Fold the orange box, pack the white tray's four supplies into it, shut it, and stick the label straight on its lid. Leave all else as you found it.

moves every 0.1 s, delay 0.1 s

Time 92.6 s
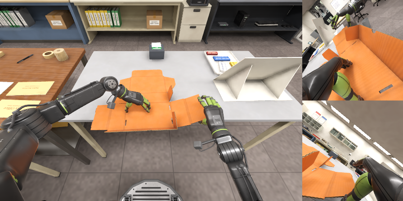C550 R560619336492566574494425566096t516486622i521604625m504606625r488607621l472604602e587621213 L484641348503600501400503496096t514513622i521394624m503394625r487393622l473397603e410584295 E500550

R475470508492490499500
R471474509491490498500t499505501 Lm502510501
R468478509490490498500
R465482509489490497500t500507502
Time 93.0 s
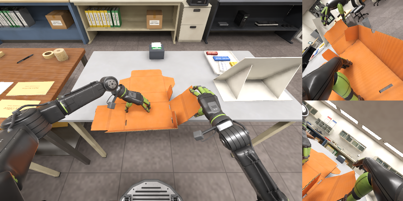C550 R548608338484576563482435574096t515485622i521604625m504606625r488607621l472604602e598617231 L484641348503600502400503496096t515513622i521394624m503394625r487393622l473397603e409584295 E500550

R462486509488491497500 Lm503510502
R460492509488492496500t501505501
R462496507489493496500t501504501
R476497504493495498500
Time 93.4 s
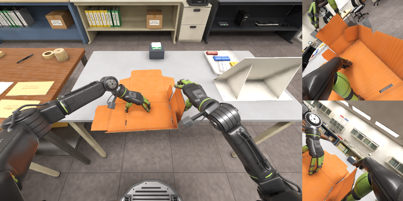C550 R532604340482586547469450581096t514491623i521604625m504606625r488607621l472604602e595616253 L484641348503600501400503496096t516513622i521394624m504394625r487393622l473397603e409584295 E500550

R495497502497498499500 Lm503510503
R517494505496498499500t502501500
R533489510493497497500
R537484516489496495500
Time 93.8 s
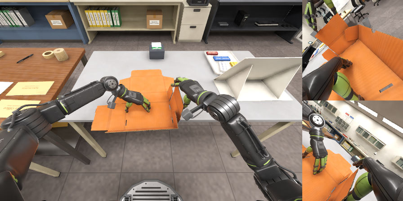C550 R538602342483590540464457583096t515492623i521604625m504606625r488607621l472604602e601610259 L484641348503600502400503496096t516513622i521394624m504393625r487393622l473397603e410584295 E500550

R533481518488495495500
R519486512492497497500t501499500
Rt500497500 Lt497495501
R500499500t499496500
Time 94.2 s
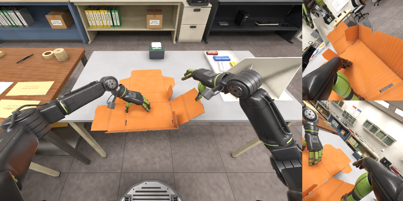C550 R547597346486595528459469586096t516491623i521604625m504606625r488607621l472604602e606601266 L484641348503600501400503496096t516513622i521394624m504394625r487393622l473397603e409584294 E500550

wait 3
Lt497494501
hold
hold
Lm502510502
hold
hold
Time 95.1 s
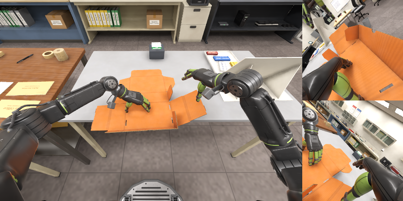C550 R547597346486595528459469586096t515488623i521604625m504606625r488607621l472604602e607601266 L484641348503600501400503496096t516513622i521394624m504394625r487393622l473397603e409584295 E500550

hold
hold
hold
Lm502510501
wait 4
Lm502510502
hold
hold
Lm502510503
hold
hold
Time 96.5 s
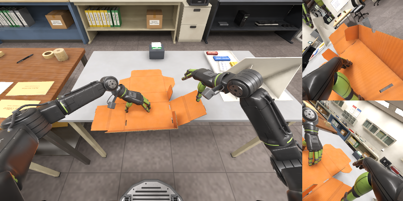C550 R547597346486595528459469586096t515488623i521604625m504606625r488607621l472604602e607601266 L484641348503600501400503496096t516513622i521394624m504393625r487393622l473397603e409584295 E500550

hold
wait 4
R476502496495492496500 L494500497
R453505491489484492500 L492485498
R443507489487481490500 L490472502500500500500t499499501
